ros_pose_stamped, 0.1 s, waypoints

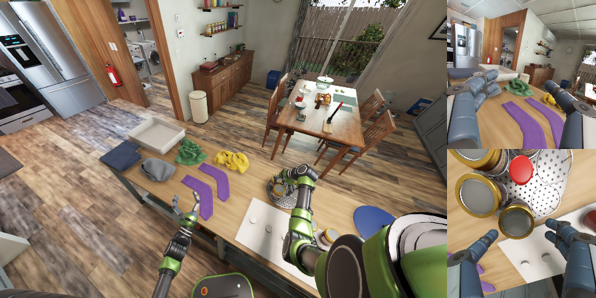R 547 -424 1005, 0 0 -100, -83 -56 0, 78, tips 0 -48 145, 12 47 147, -12 47 147. L 499 144 1113, 98 15 17, 13 -99 11, 76, tips 0 47 145, 12 -46 147, -12 -47 147. Base. Camera 114 -10 1834, 70 -8 -71, -11 -99 0
right_pose: {position: {x: 0.5470, y: -0.4242, z: 1.0046}, orientation: {x: 0.884, y: -0.468, z: -0.001, w: 0.002}}
right_gripper: {position: 0.0775}
right_thumb: {thumb_x: 0.0000, thumb_y: -0.0478, thumb_z: 0.1452}
right_index: {index_x: 0.0115, index_y: 0.0468, index_z: 0.1470}
right_middle: {middle_x: -0.0115, middle_y: 0.0469, middle_z: 0.1470}
left_pose: {position: {x: 0.4987, y: 0.1443, z: 1.1126}, orientation: {x: -0.641, y: -0.084, z: -0.763, w: 0.014}}
left_gripper: {position: 0.0765}
left_thumb: {thumb_x: 0.0000, thumb_y: 0.0472, thumb_z: 0.1453}
left_index: {index_x: 0.0115, index_y: -0.0459, index_z: 0.1472}
left_middle: {middle_x: -0.0115, middle_y: -0.0468, middle_z: 0.1469}
base: {forward: 0.0000, left: 0.0000, turn_left: 0.000}

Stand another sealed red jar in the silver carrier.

right_pose: {position: {x: 0.4644, y: -0.4602, z: 1.0191}, orientation: {x: 0.853, y: -0.522, z: 0.000, w: 0.006}}
right_gripper: {position: 0.0786}
right_thumb: {thumb_x: 0.0000, thumb_y: -0.0482, thumb_z: 0.1452}
right_index: {index_x: 0.0115, index_y: 0.0472, index_z: 0.1471}
right_middle: {middle_x: -0.0115, middle_y: 0.0474, middle_z: 0.1471}
left_pose: {position: {x: 0.4982, y: 0.1444, z: 1.1129}, orientation: {x: -0.643, y: -0.080, z: -0.762, w: 0.014}}
left_gripper: {position: 0.0774}
left_thumb: {thumb_x: 0.0000, thumb_y: 0.0475, thumb_z: 0.1453}
left_index: {index_x: 0.0115, index_y: -0.0455, index_z: 0.1472}
left_middle: {middle_x: -0.0115, middle_y: -0.0465, middle_z: 0.1469}
base: {forward: 0.0002, left: 0.0004, turn_left: 0.000}
